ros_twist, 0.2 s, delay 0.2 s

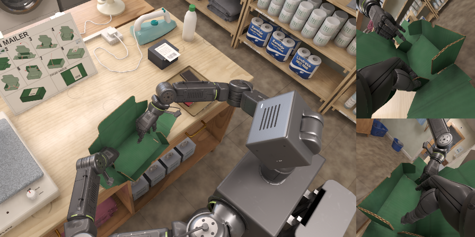R 500 -1 949, 1 9 -100, 3 100 9, 51, tips 13 -5 105, 13 80 106, 5 36 62, -8 34 56, -18 33 50. L 529 163 900, 18 3 -98, -17 99 -1, 0, tips 12 -36 104, 14 -45 105, 5 -38 52, -9 -36 47, -18 -35 42. Base. Camera 80 405 1945, 32 -46 -83, -74 -66 9

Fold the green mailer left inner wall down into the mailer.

right_twist: {linear: {x: -0.003, y: -0.004, z: 0.003}, angular: {x: 0.00, y: 0.00, z: 0.00}}
right_gripper: {position: 0.051}
right_thumb: {thumb_x: 0.000, thumb_y: 0.000, thumb_z: 0.000}
right_index: {index_x: 0.000, index_y: 0.000, index_z: 0.000}
right_middle: {middle_x: 0.000, middle_y: 0.000, middle_z: 0.000}
right_ring: {ring_x: 0.000, ring_y: 0.000, ring_z: 0.000}
right_little: {little_x: 0.000, little_y: 0.000, little_z: 0.000}
left_twist: {linear: {x: 0.000, y: -0.002, z: 0.001}, angular: {x: 0.00, y: 0.00, z: 0.00}}
left_gripper: {position: 0.000}
left_thumb: {thumb_x: 0.000, thumb_y: 0.000, thumb_z: 0.000}
left_index: {index_x: 0.000, index_y: 0.000, index_z: 0.000}
left_middle: {middle_x: 0.000, middle_y: 0.000, middle_z: 0.000}
left_ring: {ring_x: 0.000, ring_y: 0.000, ring_z: 0.000}
left_little: {little_x: 0.000, little_y: 0.000, little_z: 0.000}
cmd_vel: {linear: {x: 0.000, y: 0.000}, angular: {z: 0.00}}
